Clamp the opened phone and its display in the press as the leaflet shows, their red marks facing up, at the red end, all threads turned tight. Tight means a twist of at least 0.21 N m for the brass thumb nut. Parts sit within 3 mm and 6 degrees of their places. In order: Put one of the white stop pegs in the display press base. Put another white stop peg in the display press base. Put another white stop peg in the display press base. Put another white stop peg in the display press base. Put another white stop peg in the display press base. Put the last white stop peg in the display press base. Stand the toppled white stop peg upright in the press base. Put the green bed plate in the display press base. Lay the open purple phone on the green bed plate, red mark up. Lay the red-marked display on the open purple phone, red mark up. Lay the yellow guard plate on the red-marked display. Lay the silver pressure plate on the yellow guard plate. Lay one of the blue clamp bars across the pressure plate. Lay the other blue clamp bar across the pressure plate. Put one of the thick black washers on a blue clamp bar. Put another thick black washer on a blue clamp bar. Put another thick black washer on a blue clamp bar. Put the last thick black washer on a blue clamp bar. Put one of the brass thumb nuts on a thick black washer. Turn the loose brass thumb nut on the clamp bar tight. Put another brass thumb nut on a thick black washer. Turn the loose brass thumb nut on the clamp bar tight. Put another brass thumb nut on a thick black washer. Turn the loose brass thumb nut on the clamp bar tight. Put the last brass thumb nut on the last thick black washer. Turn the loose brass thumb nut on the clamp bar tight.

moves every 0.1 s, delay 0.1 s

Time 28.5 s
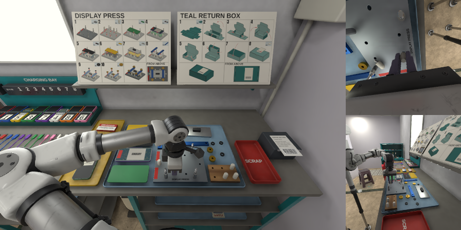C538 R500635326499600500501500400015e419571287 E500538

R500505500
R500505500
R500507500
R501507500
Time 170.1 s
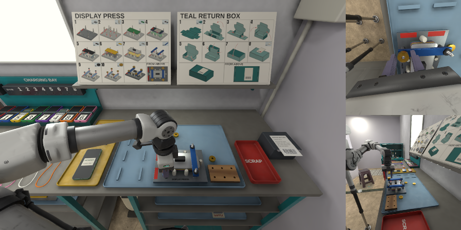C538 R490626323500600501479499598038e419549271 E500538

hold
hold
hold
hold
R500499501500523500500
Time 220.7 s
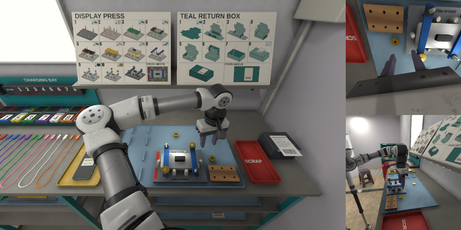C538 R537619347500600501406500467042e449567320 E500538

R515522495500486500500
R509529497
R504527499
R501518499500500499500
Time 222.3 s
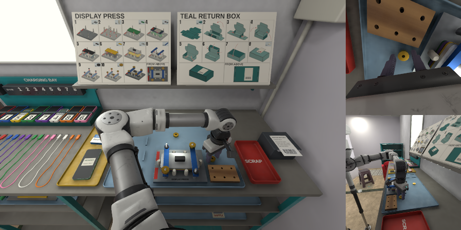C538 R543642345500600501413500450042e456575325 E500538

R500505500
hold
hold
hold
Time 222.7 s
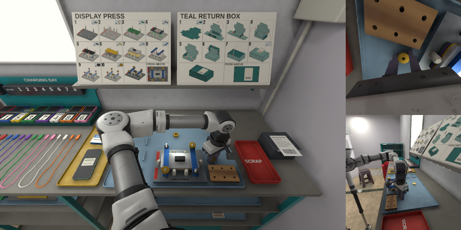C538 R543643345500600501413500450027e456576325 E500538

hold
R500499500
R500493500
R500484500
R500470500
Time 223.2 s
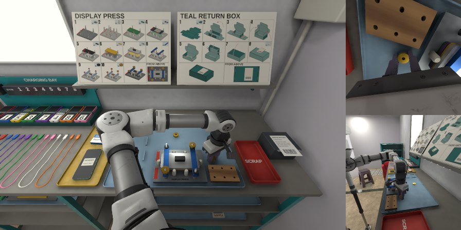C538 R543642345500600501413500450027e456576325 E500538

R499459500
R497457498
R495464495500498500500
R494476494500488500500
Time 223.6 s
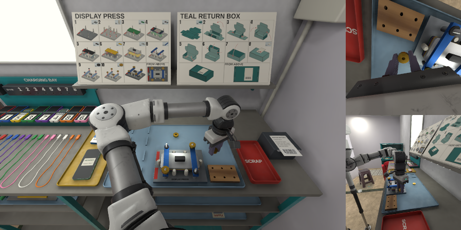C538 R542626345500600501413500450027e455568324 E500538

R494487494500476500500
R493494493500465500500
R492497492500458500500
R490498491500455500500e491490491
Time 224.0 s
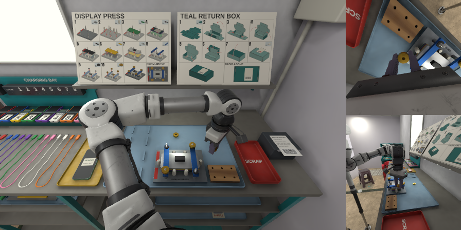C538 R540620342500600501438501421027e452562321 E500538

R489499490499454500500
R488500489500454500500
R487500488500454500500
R487500488500455500500e488492487
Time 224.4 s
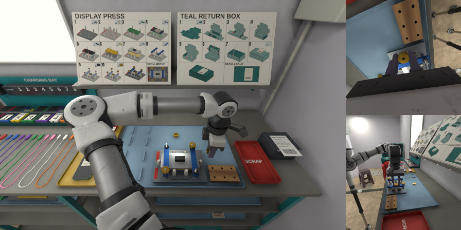C538 R535620338500600501499501400027e448557316 E500538

R488500488500455500500e487503491
R488500489500454500500e488500490
R488500489500454500500e488495488
R488500488500454500500e487502490
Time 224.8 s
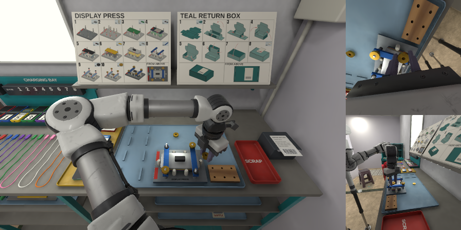C538 R530620333500600501561501420027e443556311 E500538

R488500488500454500500e487501489
R487500489500454500500e489494486
R487500488500454500500e488502488
R488499488500454500500e488503489
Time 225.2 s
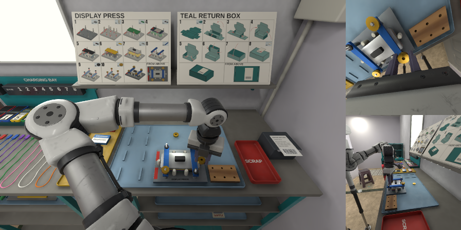C538 R525620328500600501597501474027e438554306 E500538

R488500489500456500500e491496487
R491500492500462500500e494494489
R494501494500469500500e494506496
R496503497500482500500e495511500
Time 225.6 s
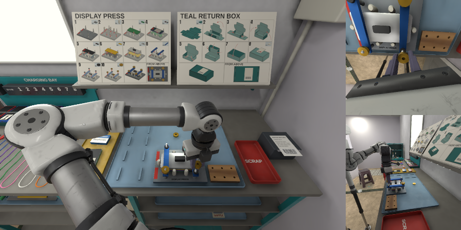C538 R521620324500600501595500532027e434554301 E500538

R497505497
R498504498
R500501499500500500500
R500500500
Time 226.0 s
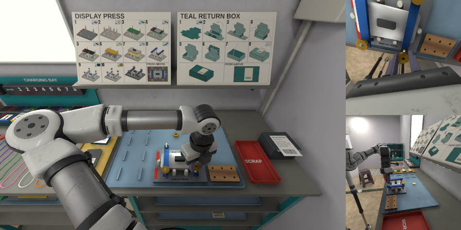C538 R519622323500600501591500542027e432557301 E500538

hold
hold
R501502501
R502504502
R502504502499500500500
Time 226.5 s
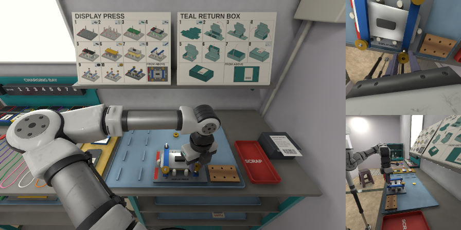C538 R520622323500600501591500542027e432557301 E500538

R501504501
R500504501
R500503500
R500503500
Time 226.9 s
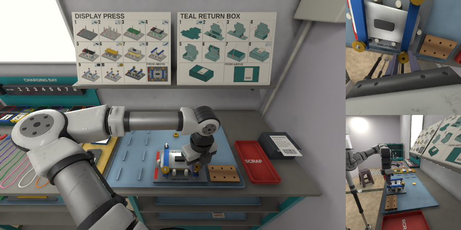C538 R520624323500600500591500542027e433558302 E500538

R500503500
R500503500
R500503500
R500504500
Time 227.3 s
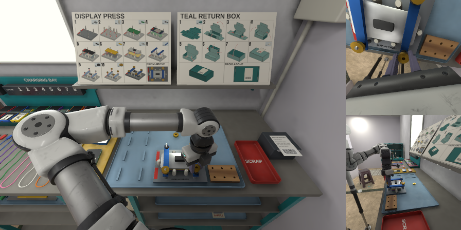C538 R520625323500600500591500542027e433559302 E500538

R500505500
R500505500
R500504500
R501503500
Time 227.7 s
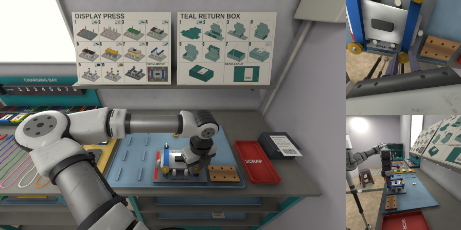C538 R520627323500600500591500542027e433559303 E500538

hold
hold
R500501500501522499500
R500501500501545499500
R500501500500556500500
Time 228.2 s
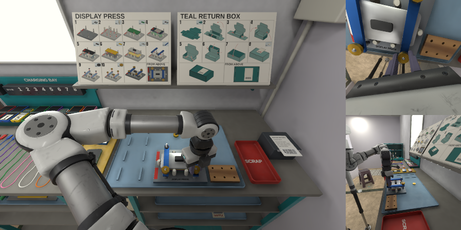C538 R520627323500600501595500532027e433560303 E500538

R501500500500557500500
R501500500500557500500
R500500499500557500500
R500500499500556500500e497519503
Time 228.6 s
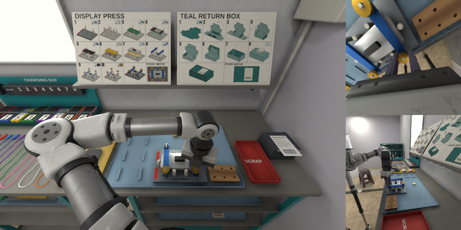C538 R520627323500600501589500454027e432566305 E500538

R499500499500556500500
R499500499500556500500
R499500499500556500500
R499500499501556500500
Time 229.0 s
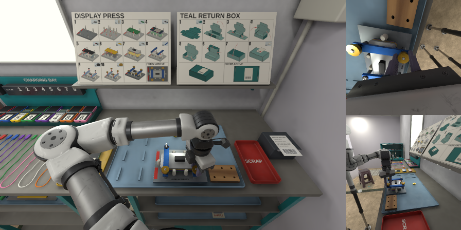C538 R520627323500600501529501404027e432573306 E500538

R499500500501556500500
R498500500500557500500
R498500500501557501500
R498500500501556501500
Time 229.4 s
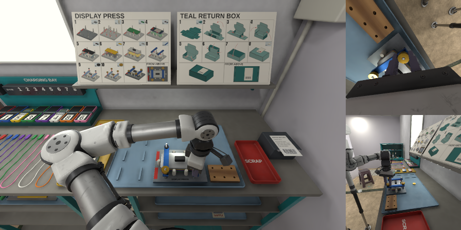C538 R520627323501600501451501413027e432579307 E500538

R498500501501556500500
R498500501500556500500e499496498
R498500501500556501500e497492498
R498500501501556501500
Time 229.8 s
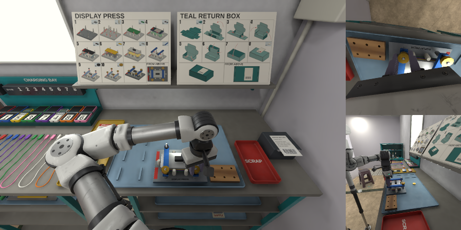C538 R520627322501600501403501475027e432581307 E500538

R498500502501556501500
R498500502501556500500
R498500502501553500511
R499500502501536501500
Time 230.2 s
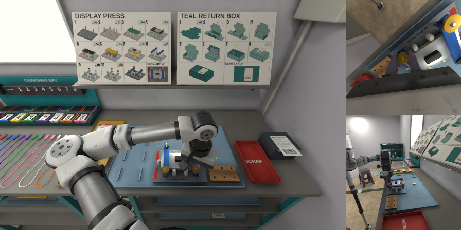C538 R520628322501600500415500553027e432583307 E500538

R499500502501517501500
R499500502501503500500
R500500500500493500500
R501500499500474500500
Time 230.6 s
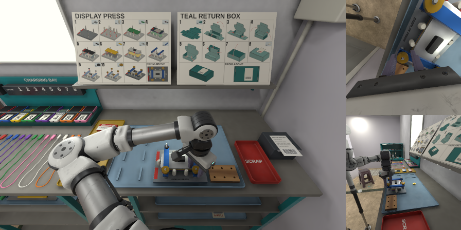C538 R520628323500600501437500577038e432585307 E500538

R501499500500455500500
R500498500500444500500
R500498500500441500500
R500498500500441500500
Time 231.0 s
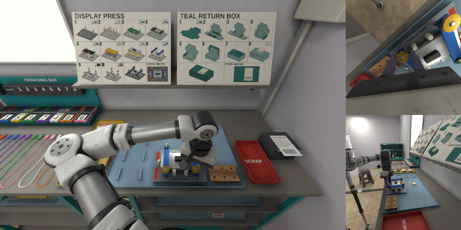C538 R520627323500600501406500533038e432581307 E500538

R501499500500442499500
R500499500500442499500
R500499500500442499500e499490497
R500500500499442500500
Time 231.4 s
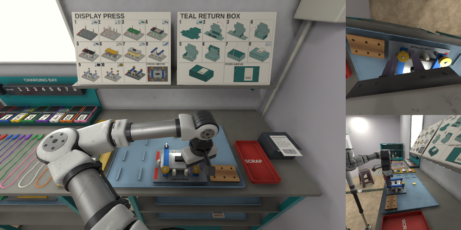C538 R520627323500600501412501452038e431574306 E500538

R500500500499442500500
R500500500500442500500
R500500500500441499500
R500500500500441499500
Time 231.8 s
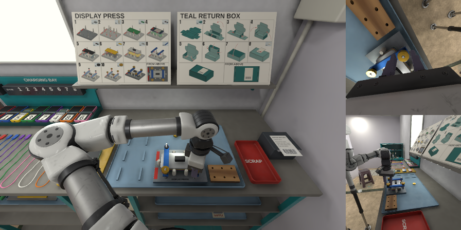C538 R520626323500600501476501403038e432569305 E500538

R500500500500442500500e502485497
R500500500500442500500
R500500500500442500500
R500500500500442500500
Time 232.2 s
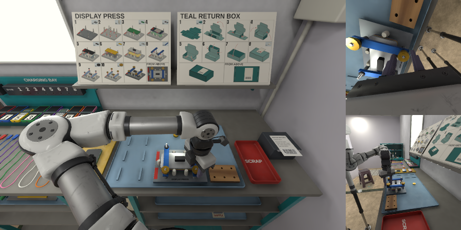C538 R520627323500600501556501417038e432562303 E500538

R500500500500442500500
R500500500500442500500e502489497
R500500500500442499500e498503499
R500500500500441499500
